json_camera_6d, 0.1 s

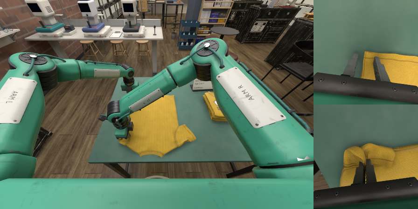R -158 166 587, 0 66 75, 0 -75 66, 3. L -178 -61 799, 0 65 76, 100 0 1, 36. Base. Head 0 49. Camera 576, 0 -66 -75
{"right": {"position": [-0.158, 0.166, 0.587], "rotation": [-1.000, -0.001, 0.003, 0.003, -0.753, 0.658], "gripper": 0.003}, "left": {"position": [-0.178, -0.061, 0.799], "rotation": [-0.007, -0.757, 0.654, 1.000, -0.004, 0.006], "gripper": 0.036}, "base": [0.000, 0.000, 0.000], "head": [0.001, 0.848]}

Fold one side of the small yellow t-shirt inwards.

{"right": {"position": [-0.158, 0.166, 0.587], "rotation": [-1.000, -0.002, 0.003, 0.003, -0.753, 0.658], "gripper": 0.002}, "left": {"position": [-0.178, -0.058, 0.800], "rotation": [-0.007, -0.756, 0.655, 1.000, -0.003, 0.007], "gripper": 0.030}, "base": [0.000, 0.000, 0.000], "head": [0.001, 0.848]}
